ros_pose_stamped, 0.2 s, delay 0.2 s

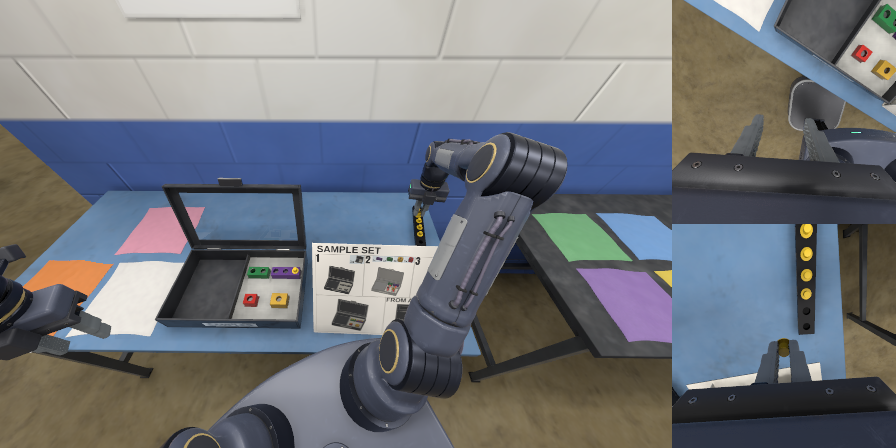R 421 -519 189, 0 0 -100, -54 -84 0, 12. L 316 321 332, 0 0 -100, 1 -100 0, 50. Base. Head -24 49. Camera 43 -33 748, 60 -27 -75, -41 -91 0
right_pose: {position: {x: 0.4213, y: -0.5191, z: 0.1889}, orientation: {x: 0.960, y: -0.281, z: 0.000, w: 0.000}}
right_gripper: {position: 0.0122}
left_pose: {position: {x: 0.3158, y: 0.3214, z: 0.3320}, orientation: {x: 1.000, y: 0.005, z: 0.000, w: 0.001}}
left_gripper: {position: 0.0496}
base: {forward: 0.0000, left: 0.0000, turn_left: 0.000}
head: {pan: -0.420, tilt: 0.852}

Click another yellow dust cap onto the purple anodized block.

right_pose: {position: {x: 0.4379, y: -0.4649, z: 0.2525}, orientation: {x: 0.961, y: -0.275, z: 0.001, w: 0.002}}
right_gripper: {position: 0.0002}
left_pose: {position: {x: 0.3157, y: 0.3213, z: 0.3322}, orientation: {x: 1.000, y: 0.005, z: 0.000, w: 0.001}}
base: {forward: 0.0000, left: -0.0003, turn_left: 0.000}
